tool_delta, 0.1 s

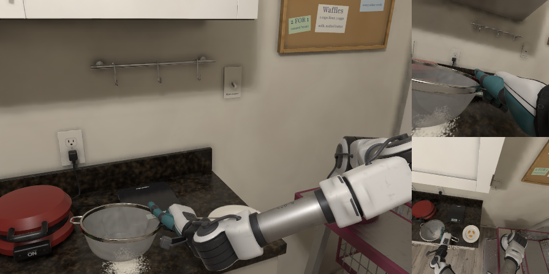R -103 505 692, -50 78 37, -7 -47 88, 0, tips 65 95 79, 22 44 62, 5 46 57, -12 45 55. Camera 562, 0 34 94, 100 -1 0

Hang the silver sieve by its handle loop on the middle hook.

R500500500500500500500t500501500i500501498m500501497r500501498
